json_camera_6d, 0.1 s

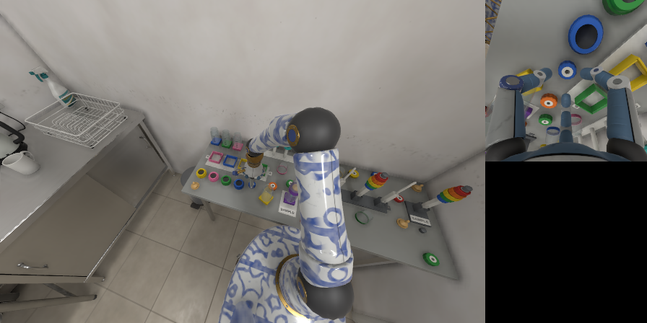R 50 95 832, 0 60 80, 14 -79 59, 51, tips 0 -34 147, 29 17 146, -29 17 146. Base. Camera 1592, 0 -59 -80
{"arm": {"position": [0.050, 0.095, 0.832], "rotation": [-0.990, -0.109, 0.085, 0.139, -0.793, 0.594], "gripper": 0.051, "thumb": [0.000, -0.034, 0.147], "index": [0.029, 0.017, 0.146], "middle": [-0.029, 0.017, 0.146]}, "base": [0.000, 0.000, 0.000]}

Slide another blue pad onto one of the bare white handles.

{"arm": {"position": [0.051, 0.098, 0.838], "rotation": [-0.991, -0.109, 0.084, 0.137, -0.794, 0.593], "gripper": 0.051, "thumb": [0.000, -0.033, 0.147], "index": [0.028, 0.016, 0.147], "middle": [-0.029, 0.016, 0.147]}, "base": [0.000, 0.000, 0.000]}
